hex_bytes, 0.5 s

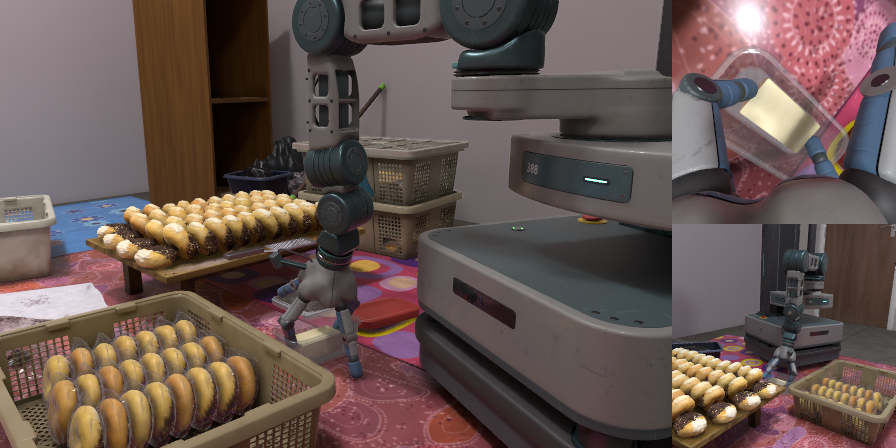R -42 433 972, -21 94 27, 79 0 62, 85, tips 0 -52 157, 118 0 144, 0 52 157, -118 0 143. Camera 476, 0 23 97, 100 1 0

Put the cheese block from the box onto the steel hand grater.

8D88075B68038307FF90880081280877E800859800800800882800858
